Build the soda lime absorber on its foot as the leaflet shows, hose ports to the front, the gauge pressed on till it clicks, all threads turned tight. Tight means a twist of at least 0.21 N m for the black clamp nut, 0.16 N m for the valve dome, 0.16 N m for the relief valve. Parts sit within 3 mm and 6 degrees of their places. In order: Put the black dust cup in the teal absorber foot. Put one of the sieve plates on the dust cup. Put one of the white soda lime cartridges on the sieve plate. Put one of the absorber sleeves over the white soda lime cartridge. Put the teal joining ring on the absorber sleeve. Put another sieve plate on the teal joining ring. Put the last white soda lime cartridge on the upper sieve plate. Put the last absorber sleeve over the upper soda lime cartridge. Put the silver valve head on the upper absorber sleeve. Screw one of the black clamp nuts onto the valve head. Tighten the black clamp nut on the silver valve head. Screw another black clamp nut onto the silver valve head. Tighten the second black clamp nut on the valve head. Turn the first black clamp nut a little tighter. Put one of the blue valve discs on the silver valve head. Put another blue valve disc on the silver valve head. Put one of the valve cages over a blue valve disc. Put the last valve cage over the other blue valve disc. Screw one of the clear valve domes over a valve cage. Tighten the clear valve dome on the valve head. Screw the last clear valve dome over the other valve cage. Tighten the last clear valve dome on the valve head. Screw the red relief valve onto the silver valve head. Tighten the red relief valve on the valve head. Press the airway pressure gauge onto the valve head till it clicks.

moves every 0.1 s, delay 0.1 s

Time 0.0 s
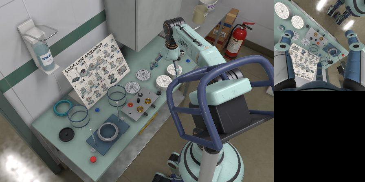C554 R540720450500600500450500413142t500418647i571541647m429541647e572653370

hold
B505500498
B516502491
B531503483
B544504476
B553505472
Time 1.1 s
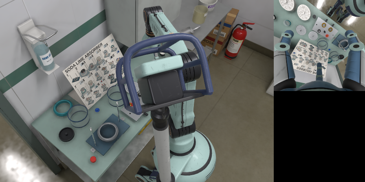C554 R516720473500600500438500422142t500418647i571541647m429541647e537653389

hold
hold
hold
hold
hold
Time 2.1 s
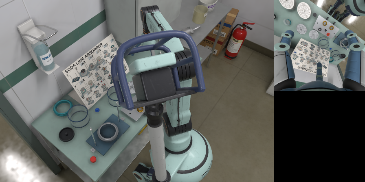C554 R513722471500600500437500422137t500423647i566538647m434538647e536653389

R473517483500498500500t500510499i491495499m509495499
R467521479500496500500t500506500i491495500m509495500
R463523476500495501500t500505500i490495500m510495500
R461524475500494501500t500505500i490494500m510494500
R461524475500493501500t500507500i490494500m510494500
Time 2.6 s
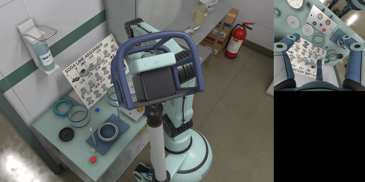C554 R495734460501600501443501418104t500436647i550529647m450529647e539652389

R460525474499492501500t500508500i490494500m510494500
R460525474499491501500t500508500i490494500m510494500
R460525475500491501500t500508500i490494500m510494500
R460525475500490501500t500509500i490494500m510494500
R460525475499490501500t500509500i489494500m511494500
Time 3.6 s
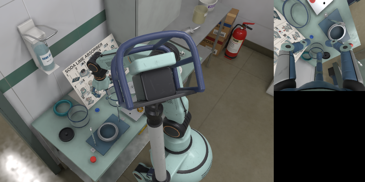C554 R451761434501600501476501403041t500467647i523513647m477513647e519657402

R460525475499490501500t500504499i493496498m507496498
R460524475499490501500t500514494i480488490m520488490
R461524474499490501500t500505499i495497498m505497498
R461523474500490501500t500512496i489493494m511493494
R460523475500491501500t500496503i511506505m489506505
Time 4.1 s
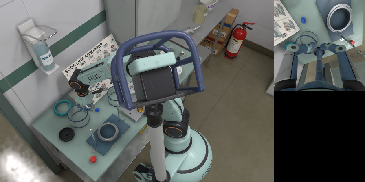C554 R429774419501600500495500400011t500482644i510505642m490505642e500666403

R460525475499492501500
R461529478499492501500
R463531481500492501500
R465534485500493501500
R468536489500495501500
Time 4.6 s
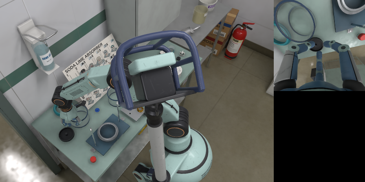C554 R409790408501600500510500401029t500477647i520511647m480511647e480681401

R473535493500497501500
R479531496
R487525498
R493519499
R497511500
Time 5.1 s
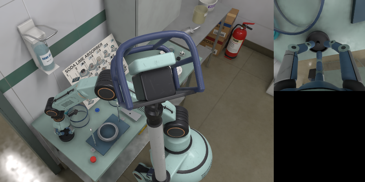C554 R399805405501600500513500401030t500477647i520511647m480511647e469694400

hold
hold
hold
R499501500
R498503500
R497504500500499501500
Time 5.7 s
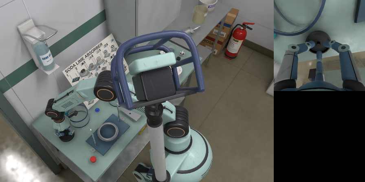C554 R398806405500600500513500401030t500477647i520511647m480511647e468695400

R497505500
R499505500
R499506500
R500506500
R500506500
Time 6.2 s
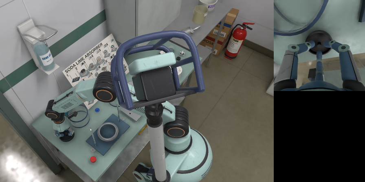C554 R397809405500600500514500401030t500477647i520511647m480511647e467697400

R500505500
R500505500
R500504500
hold
R500501500
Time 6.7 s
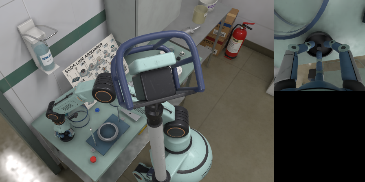C554 R397812405499600500514500401030t500477647i520511647m480511647e467698400

hold
hold
Rt500505500i496498500m504498500
hold
Rt500505500i495498500m505498500
Rt500505500i495498500m505498500
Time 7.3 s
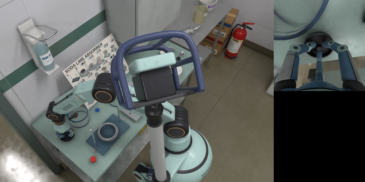C554 R397812405499600500514500401021t500482647i516509647m484509647e467698400

Rt500505500i495497500m505497500
Rt500505500i495497500m505497500
Rt500505500i495497500m505497500
Rt500500499i495497500m500499500
Rt500505497i493496495m508495495
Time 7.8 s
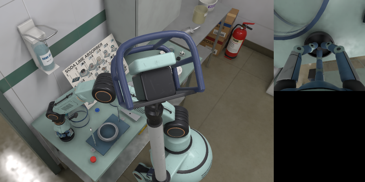C554 R397812405499600500514500401011t500486647i511507648m488507648e467698400

Rt500511494i486492490m515491490
Rt500513494m516492490
Rm515492491
hold
Rt500511495i487492492
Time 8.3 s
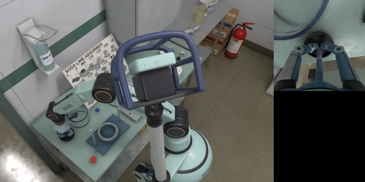C554 R397812405499600500514500401008t500488646i510506646m489507646e467698400

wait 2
R500490500
R501481500
R504478498
R507480494499501500500
R512483491499502500500
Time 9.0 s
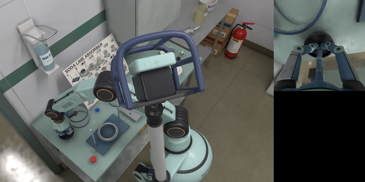C554 R398805405499600500513500401008t500488646i510506646m489507646e470692400

R519487489500502499500
R527490489500503499500
R534492491500505500500
R542492497500506500500t500512494m515490491
R547491503500506499500t500511494m514491491
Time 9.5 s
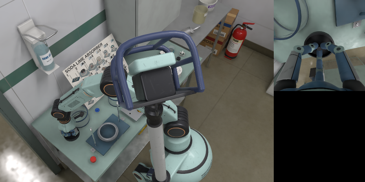C554 R412799399499600500507500400008t500488646i510506646m489507646e481679398

R549492509500507499500t500513493i485491491m516490490
R549494512500507499500t500514492i483490489m518489488
R550496512499507499500t500515491i482489487m520488486
R549498511499507499500
R545499508500506499500t500515492
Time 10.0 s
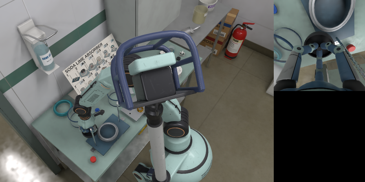C554 R439796404499600499494499400008t500488646i510506646m489506646e498667401

R540499505500504499500i482489488m520488487
R531501502500503499500
R524505502
R515509501t500513493i485491490m517489489
R508510500t500511495i488492493m514491492
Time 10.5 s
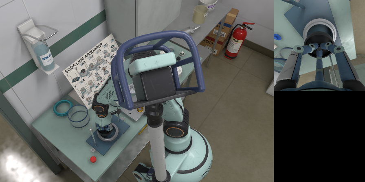C554 R457797406499600499487499401008t500488646i510506646m489506646e505663401

R503507500500500499500
hold
Rm514491491
R500500500
hold
R499502500
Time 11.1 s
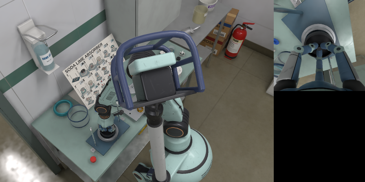C554 R459800406500600499487499401008t500488646i510506646m489506646e504664402

R499504501501500500500
R499505501
R499506500500500501500
R499506500
R499506501
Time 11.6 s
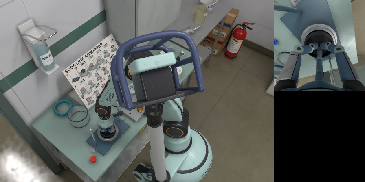C554 R458802407499600500487500401008t500488646i510506646m489506646e501665402

R500505501
R500505500
R500505500
R500506500
R500506500
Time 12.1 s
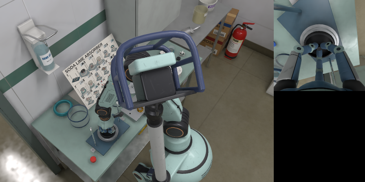C554 R458805407499600500487500401008t500488646i510506646m489506646e499667403

R500505500
R500505500
R500506500
R500506500
R500505500
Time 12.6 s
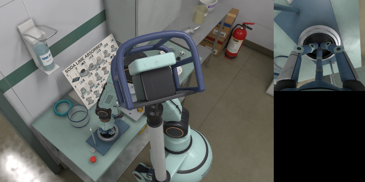C554 R458809407499600500487500401008t500488646i510506646m489506646e496668403

R501504500
R501503500
R500502500
R500502500
R500503500t500513493i485492491m516490490
R500500500t499514492i483490489m518489488
hold
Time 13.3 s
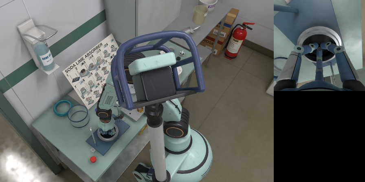C554 R458810407499600500487500401008t500488646i510506646m489506646e495669404

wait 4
Rt500507496i491495495m509494495
Rt500501500i499500500m501500500
Rt500498500i502501500m498501500
Rt500496500i504502500m497502500
Rt500494500i505503500m495502500
Rt500495500i505503500m496502500
hold
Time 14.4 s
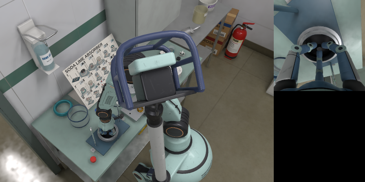C554 R458810407499600500487500401020t500481646i515509646m484509647e495669404

hold
R500495500
R500486500
R500478500t500497500i503501500m497502500
R501474500
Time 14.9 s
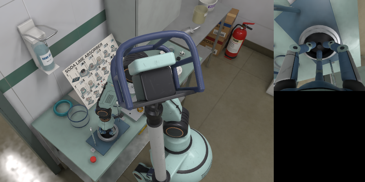C554 R458804407499600500487500401025t500480646i518510646m483510647e500666402

R503469501i502501500m498501500
R506463503500502499500
R507462507500503499500
R506466512500503500500
R502472516500503500500
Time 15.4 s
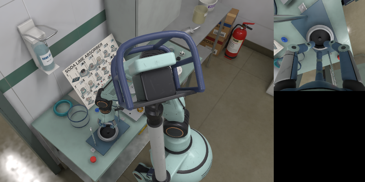C554 R461786410499600500484500401029t500477646i520511646m481511647e517658400

R498479520500503499500
R494485526500504499500
R489490534500505500500
R488495540501505500500
R491499543501506499500
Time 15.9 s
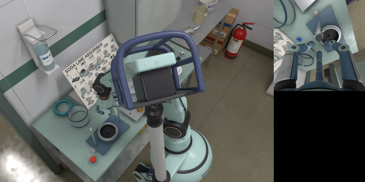C554 R457778426499600500476500403029t500477646i520511646m481511647e518658402

R497502544500506499500
R504505543500506500500
R513508543501506500500
R521509544501506500500
R526509544501506500500
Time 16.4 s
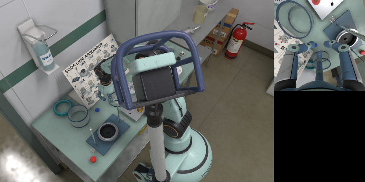C554 R462781450500600499465499406029t500477646i520511646m481511647e514661411

R529509543501506500500
R530509542501506500500
R531510541501506499500
R531513540501505499500
R531517539501504499500
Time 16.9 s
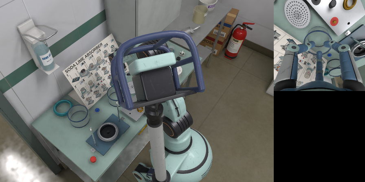C554 R478786473500600499455499411029t500477646i520511646m481511647e515665421

R530522536501504500500
R527528533501504500500
R523530527501503499500
R517529521
R512526514
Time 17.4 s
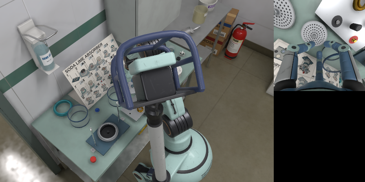C554 R492800489500600499450500413029t500477646i520511646m481511647e514673437

R508522508
R504515504
R501506501
hold
hold
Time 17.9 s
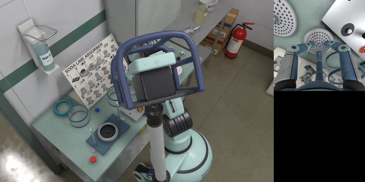C554 R494807492500600500450500413029t500477646i520511646m481511647e513677441

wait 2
R498501501
R497502502500500501500
R498504501
R499505500
R500505500
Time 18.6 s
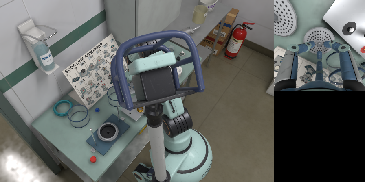C554 R493808492500600500450500413029t500477646i520511646m481511647e513678442

R500506500
R500506500
R500506500
R500504500
hold
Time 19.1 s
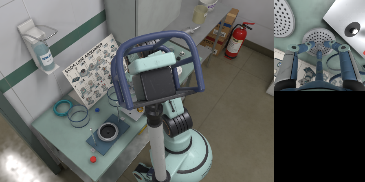C554 R493811492500600500450500413029t500477646i520511646m481511647e512680444

hold
Ri499500500m501499500
Rt500504500i496498500m505497500
hold
Rt500504500i496497500m505497500
Rt500504500i496497500m505497500
Rt500504500i496498500m505497500
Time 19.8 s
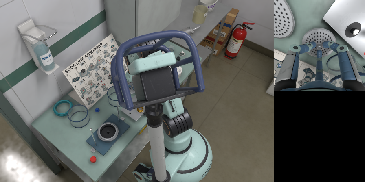C554 R493811492500600500450500413019t500482646i515509647m486508647e512680444

Rt500504501i495498500m505497500
Rt500504500i495498500m505497499
Rt500499500i495497500m501500499
Rt500505498i494496497m507496496
Rt500511494i487492491m515492491
